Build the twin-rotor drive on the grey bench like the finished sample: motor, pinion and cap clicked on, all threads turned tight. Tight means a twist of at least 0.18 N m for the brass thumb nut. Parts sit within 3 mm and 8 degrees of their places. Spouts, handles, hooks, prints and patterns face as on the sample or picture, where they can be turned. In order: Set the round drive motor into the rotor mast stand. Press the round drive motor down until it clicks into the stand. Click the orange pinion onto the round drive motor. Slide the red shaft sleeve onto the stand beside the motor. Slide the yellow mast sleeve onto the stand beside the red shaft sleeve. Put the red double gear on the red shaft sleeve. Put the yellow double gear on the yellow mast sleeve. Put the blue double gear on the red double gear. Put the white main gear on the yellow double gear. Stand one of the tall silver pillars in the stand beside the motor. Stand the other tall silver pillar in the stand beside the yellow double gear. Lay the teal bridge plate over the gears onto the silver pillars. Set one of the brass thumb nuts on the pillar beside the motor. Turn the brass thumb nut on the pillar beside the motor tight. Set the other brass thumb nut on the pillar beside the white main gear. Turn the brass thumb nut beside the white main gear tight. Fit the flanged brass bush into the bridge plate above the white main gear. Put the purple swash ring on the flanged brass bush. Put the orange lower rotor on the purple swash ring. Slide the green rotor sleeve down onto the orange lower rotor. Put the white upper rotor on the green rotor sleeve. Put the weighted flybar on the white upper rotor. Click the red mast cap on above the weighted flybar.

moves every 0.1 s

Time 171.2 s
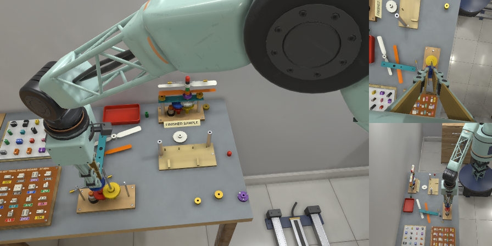C551 R435684348500600500511500401012e529536314

R500510500
R501506500
hold
R500501500
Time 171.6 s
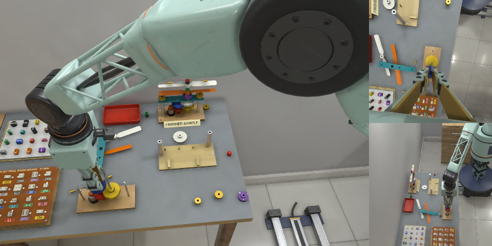C551 R435687348499600500511500401012e528537315

hold
hold
R500505500
R500510500
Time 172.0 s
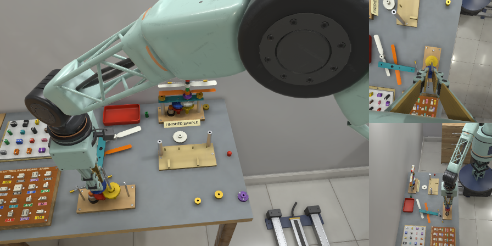C551 R435687348500600500511500401012e528538315

R500514500
R500513500
R500509500
R500506500500500500514
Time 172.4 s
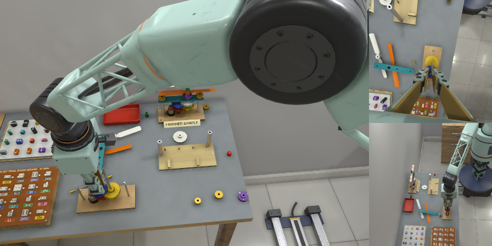C551 R435693348500600500511500401012e526541315

hold
R500501500
hold
hold
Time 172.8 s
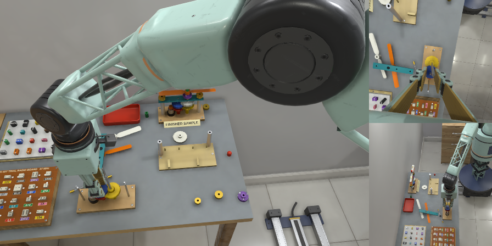C551 R435693348500600500511500401027e526541315

hold
hold
R500495500
R500487500
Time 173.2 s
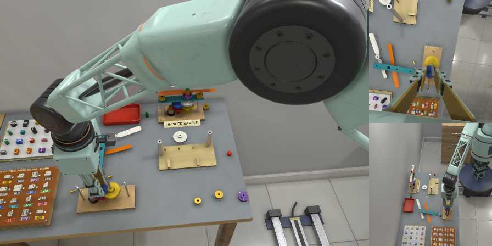C551 R435692348500600500511500401027e526541315

R500475500
R500462500
R500452500
R501450500
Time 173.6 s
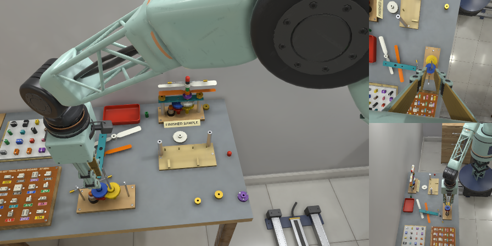C551 R435678348499600500511500401027e531532314

R504453504
R508461509
R513475515
R519486520
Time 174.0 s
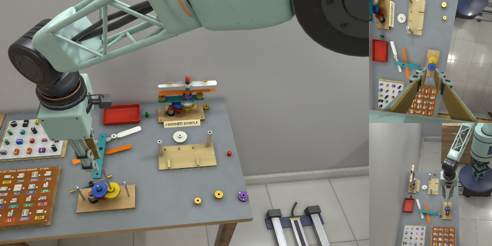C551 R438660352499600500511500401027e537523314

R526500527
R531510532500500499503
R533518535
R534522535
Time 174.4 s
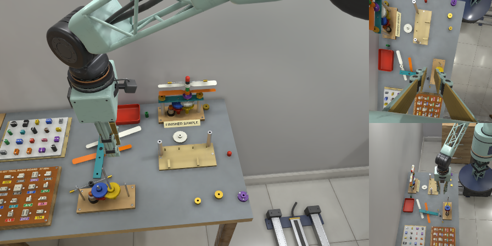C551 R451664365500600500511500401030e543519322

R534523534
R533523534
R533523534
R533523534
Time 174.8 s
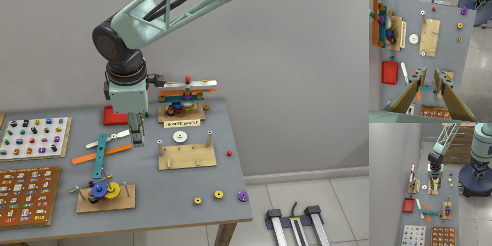C551 R465674381500600499511499401030e548520333

R533523534
R533522534
R533523534
R532524534
